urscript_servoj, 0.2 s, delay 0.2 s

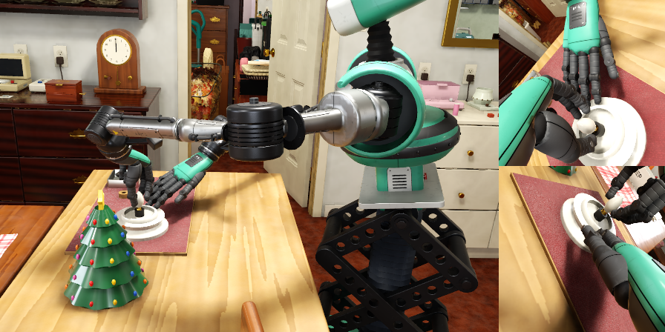R joints 65 8 -71 90 37 -64 19, 495 164 21, 10 0 -99, 58 81 6, 29, tips 56 104 74, 26 144 96, 5 154 102, -18 145 97, -40 123 85. L joints 101 56 -99 69 130 -75 -82, 561 294 88, -1 1 -100, -3 100 1, 29, tips 15 -25 124, 23 -69 125, 6 -69 125, -10 -40 63, -22 -39 58. Torso joints 193. Base. Camera 55 1198 545, 25 -91 -34, -96 -28 4
servoj([1.1408, 0.1327, -1.2392, 1.5687, 0.6443, -1.1206, 0.3359]) # right
rq_move(177) # right
set_thumb([0.056, 0.104, 0.074]) # right
set_index([0.026, 0.144, 0.096]) # right
set_middle([0.005, 0.154, 0.102]) # right
set_ring([-0.018, 0.145, 0.097]) # right
set_little([-0.040, 0.123, 0.085]) # right
servoj([1.7694, 0.9698, -1.7197, 1.2129, 2.2620, -1.3171, -1.4262]) # left
rq_move(178) # left
set_thumb([0.015, -0.025, 0.124]) # left
set_index([0.023, -0.069, 0.125]) # left
set_middle([0.006, -0.069, 0.125]) # left
set_ring([-0.010, -0.040, 0.063]) # left
set_little([-0.022, -0.039, 0.058]) # left
set_torso([0.193])
set_base([0.000, 0.000, 0.0000])

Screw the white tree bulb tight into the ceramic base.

servoj([1.1553, 0.1074, -1.2472, 1.5206, 0.6814, -1.1559, 0.3126]) # right
rq_move(218) # right
set_thumb([0.055, 0.104, 0.074]) # right
set_index([0.027, 0.144, 0.096]) # right
set_middle([0.008, 0.138, 0.116]) # right
set_little([-0.040, 0.123, 0.084]) # right
servoj([1.9160, 1.2156, -1.8819, 1.6668, 1.8579, -0.7998, -0.4014]) # left
set_middle([0.006, -0.068, 0.125]) # left
set_ring([-0.010, -0.040, 0.066]) # left
set_little([-0.021, -0.039, 0.059]) # left
set_base([0.000, 0.000, 0.0003])
